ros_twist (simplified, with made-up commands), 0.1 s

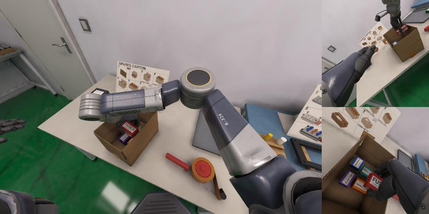R 425 143 962, -10 7 -99, 80 -59 -12, 40, tips 15 18 124, 21 73 126, 4 73 125, -12 72 122, -27 71 109. L 279 502 1062, 21 -15 -97, -79 55 -26, 30, tips 56 -104 74, 27 -144 97, 4 -153 102, -18 -145 97, -40 -123 85. Base. Head -3 47. Camera 112 0 1426, 68 -4 -73, -5 -100 0

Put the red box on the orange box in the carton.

right_twist: {linear: {x: -0.007, y: -0.001, z: -0.243}, angular: {x: 0.00, y: 0.00, z: 0.00}}
right_gripper: {position: 0.025}
right_thumb: {thumb_x: 0.000, thumb_y: 0.000, thumb_z: 0.000}
right_index: {index_x: 0.000, index_y: 0.000, index_z: 0.000}
right_middle: {middle_x: 0.000, middle_y: 0.000, middle_z: 0.000}
right_ring: {ring_x: 0.000, ring_y: 0.000, ring_z: 0.000}
right_little: {little_x: 0.000, little_y: 0.000, little_z: 0.000}
left_twist: {linear: {x: 0.000, y: 0.000, z: 0.000}, angular: {x: 0.00, y: 0.00, z: 0.00}}
left_gripper: {position: 0.030}
left_thumb: {thumb_x: 0.000, thumb_y: 0.000, thumb_z: 0.000}
left_index: {index_x: 0.000, index_y: 0.000, index_z: 0.000}
left_middle: {middle_x: 0.000, middle_y: 0.000, middle_z: 0.000}
left_ring: {ring_x: 0.000, ring_y: 0.000, ring_z: 0.000}
left_little: {little_x: 0.000, little_y: 0.000, little_z: 0.000}
cmd_vel: {linear: {x: 0.000, y: 0.000}, angular: {z: 0.00}}
head: {pan: 0.00, tilt: 0.00}
